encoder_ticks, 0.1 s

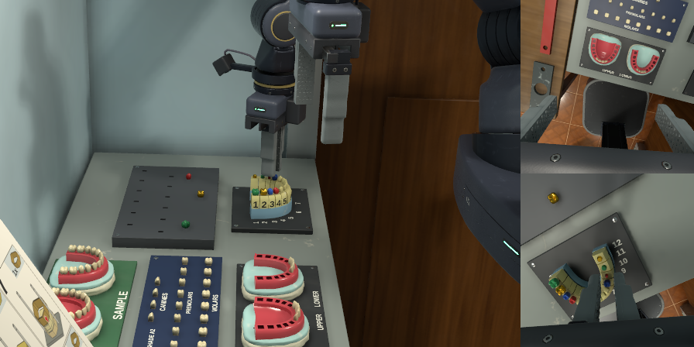R joints -12 35 -23 112 -13 32 37, 421 -246 66, 0 0 -100, -55 -84 0, 14. L joints -29 26 -7 90 -16 73 29, 451 96 275, 0 0 -100, 0 -100 0, 110. Torso joints 519. Base. Camera 686 934 580, -19 -90 -40, -98 19 4
1913,2451,1787,3327,1905,2417,2468,14,1715,2340,1967,3075,1864,2877,2374,110,519,0,0,2048

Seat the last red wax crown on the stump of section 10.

1951,2458,1809,3255,1907,2473,2409,14,1715,2341,1967,3074,1864,2877,2374,110,519,0,0,2048
